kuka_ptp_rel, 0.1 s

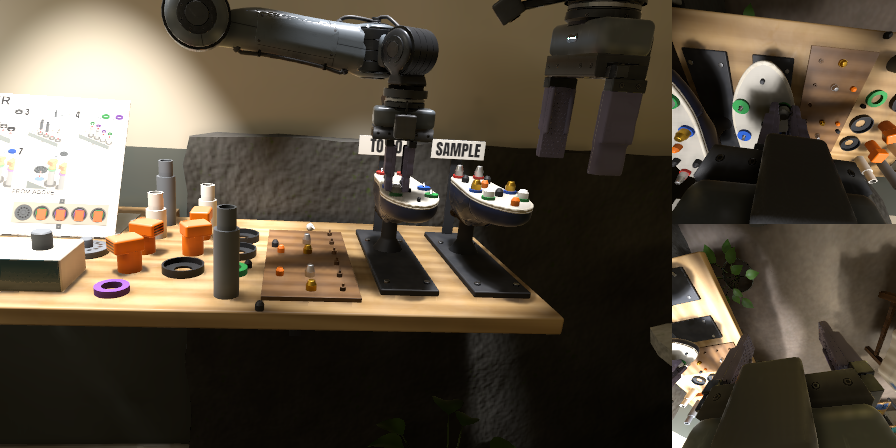R joints 19 -6 -16 82 0 -103 17, 525 -100 286, 0 0 -100, 0 -100 0, 94. L joints 4 0 10 87 -64 -91 -41, 418 236 180, 0 0 -100, -100 9 0, 16. Torso joints 711. Base. Camera 239 -600 345, 10 96 -27, 99 -8 6

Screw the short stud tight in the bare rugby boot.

L: PTP_REL {A1 -0.01, A2 -0.53, A3 0.61, A4 -0.08, A5 0.84, A6 -0.48, A7 -12.93}
L: GRIP(8.7)
